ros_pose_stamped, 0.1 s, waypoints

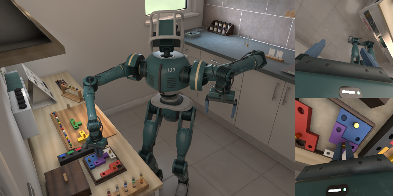R 543 -230 49, 0 0 -100, 10 -100 0, 12. L 345 380 355, 0 0 -100, 0 -100 0, 110. Base. Camera 1339 466 1013, -78 -36 -51, -40 92 -4
right_pose: {position: {x: 0.5431, y: -0.2301, z: 0.0493}, orientation: {x: 0.999, y: 0.049, z: -0.001, w: 0.002}}
right_gripper: {position: 0.0116}
left_pose: {position: {x: 0.3449, y: 0.3803, z: 0.3552}, orientation: {x: 1.000, y: 0.000, z: 0.000, w: 0.000}}
left_gripper: {position: 0.1100}
base: {forward: 0.0000, left: 0.0000, turn_left: 0.000}

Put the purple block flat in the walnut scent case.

right_pose: {position: {x: 0.5430, y: -0.2300, z: 0.0469}, orientation: {x: 0.999, y: 0.044, z: 0.000, w: 0.002}}
right_gripper: {position: 0.0000}
left_pose: {position: {x: 0.3448, y: 0.3803, z: 0.3553}, orientation: {x: 1.000, y: 0.000, z: 0.000, w: 0.000}}
base: {forward: 0.0001, left: 0.0002, turn_left: 0.000}
